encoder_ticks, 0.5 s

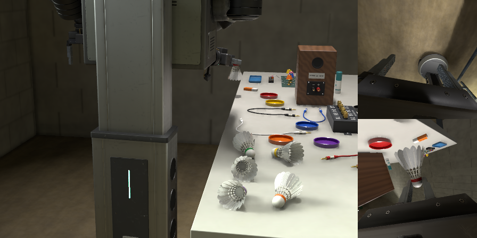R joints 86 -11 -129 52 -83 -55 27, 740 -161 970, 80 -55 -22, 57 82 0, 25. L joints -51 137 28 109 -50 16 147, 486 406 985, 0 0 -100, 0 -100 0, 110. Torso joints 757. Base. Camera -1377 -421 1284, 94 22 -26, 23 -97 0
3023,1920,580,2645,1102,1417,2353,25,1466,3609,2367,3293,1474,2228,3719,110,757,0,0,2048

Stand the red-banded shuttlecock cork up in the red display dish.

3015,1936,601,2642,1108,1393,2333,23,1465,3610,2367,3293,1474,2227,3720,110,758,0,0,2048
